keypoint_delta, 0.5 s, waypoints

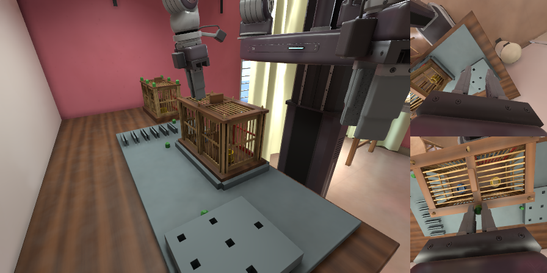R -23 116 531, 13 99 8, 51 0 -86, 17. L 198 92 224, 0 100 0, -25 0 -97, 34. Base. Camera 1137, -1 43 90, 100 3 0

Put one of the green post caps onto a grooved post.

R501504500507500485489500514 L500500500499500500500500500 B500500500
